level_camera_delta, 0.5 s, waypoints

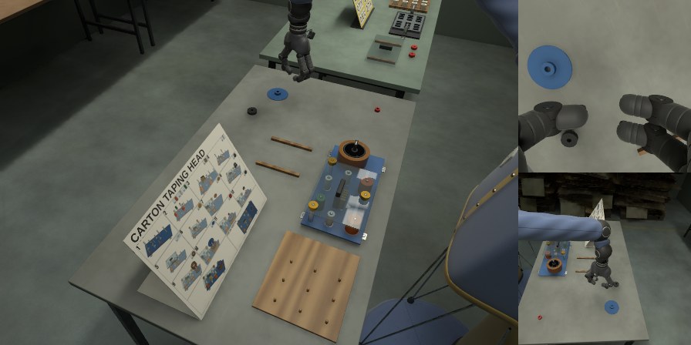R 137 751 1220, 0 100 -2, 60 -2 -80, 29, tips 0 -28 158, 15 24 160, -15 24 160. Base. Camera 903, 0 73 69, 100 0 0

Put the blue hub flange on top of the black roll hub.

R443551598502501501499t500502501i500501501m500501501 B500500500
